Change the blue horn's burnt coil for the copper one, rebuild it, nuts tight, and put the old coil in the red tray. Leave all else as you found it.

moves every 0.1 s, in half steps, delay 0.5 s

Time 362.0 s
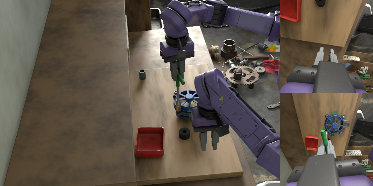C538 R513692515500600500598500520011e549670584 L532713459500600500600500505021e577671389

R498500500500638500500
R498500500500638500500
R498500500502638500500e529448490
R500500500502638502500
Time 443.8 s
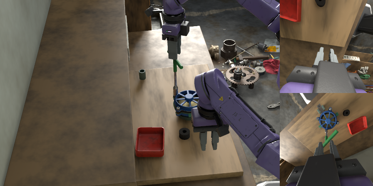C538 R512684536499600500474500403024e564649600 L532713459500600500600500505021e577671389

R500500500500362500500e498506500
R502500500500362500500
R502500500500362500500
R500506500498370500500
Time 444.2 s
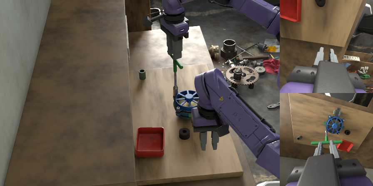C538 R513684536500600500554500416024e559658600 L532713459500600500600500505021e577671389

R500530500500408500500
R500552500500454500500
R502548500
R500526500
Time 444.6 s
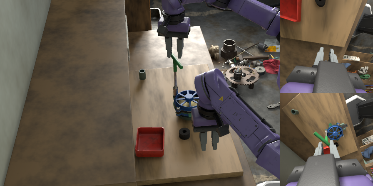C538 R513684536500600500599500484024e557661600 L532713459500600500600500505021e577671389

hold
hold
hold
R500500500500500500476
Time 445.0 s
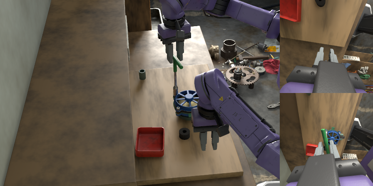C538 R513690536500600500594500534024e555669600 L532713459500600500600500505021e577671389

hold
hold
hold
R500500500500524500500e500500500
R500500500500570500500
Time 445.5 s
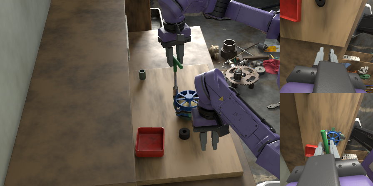C538 R512692536500600500594500534024e554672600 L532713459500600500600500505021e577671389

R500500500500612500500
R500500500500632500500
R500500500500636500500e520452508
R500500500502638500500
R500500500502638500500
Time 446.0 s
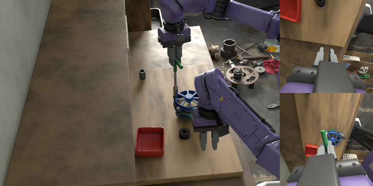C538 R512692536500600500595500532011e554672600 L532713459500600500600500505021e577671389

R500500500502638500500e522452500
R500500500500638500500
R500500500500638500500
R500500500500638500500e525452493
